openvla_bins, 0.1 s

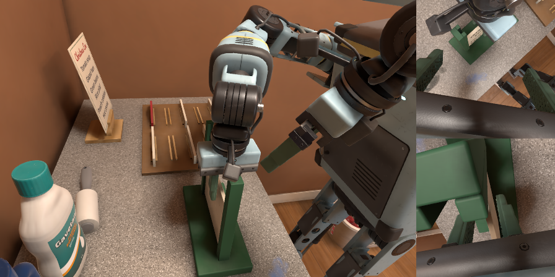R 30 114 546, -7 82 57, -98 6 -20, 30. L 128 12 403, -40 53 75, 68 -38 63, 110. Base. Camera 550, 7 -83 -56

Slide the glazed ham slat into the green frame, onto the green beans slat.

128 122 124 128 128 128 69 128 128 128 128 128 128 255 128 128 128
